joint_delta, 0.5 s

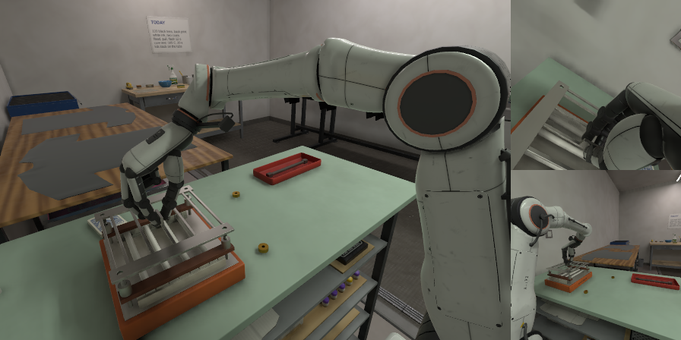R joints -10 11 87 16 89 -110, 560 249 151, -1 8 -100, 8 99 8, 0, tips 21 55 176, 35 75 178, 9 77 177, -15 60 80, -31 59 73. Torso joints 351. Base. Camera 57 355 468, 73 -53 -42, -60 -80 -2

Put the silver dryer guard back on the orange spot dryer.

R501501511506490496500t504530488i495485494m499487493r500501499l501500501 B500500500
